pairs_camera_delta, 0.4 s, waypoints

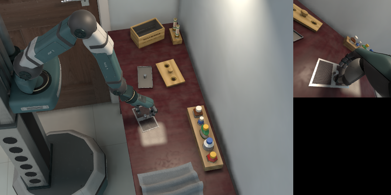R -7 68 1715, 0 59 81, 100 5 -3, 36, tips 15 21 124, 21 72 125, 4 72 125. Base. Camera 2255, 0 -59 -81

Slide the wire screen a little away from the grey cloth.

position x=+0 y=+14 z=+19 rotation rx=+0.0 ry=+0.0 rz=+0.0 grip=-16 thumb thumb_x=+0 thumb_y=+8 thumb_z=+0 index index_x=+0 index_y=-9 index_z=+0 middle middle_x=+0 middle_y=-7 middle_z=+0 | base forward=+0 left=+0 turn_left=+0.0
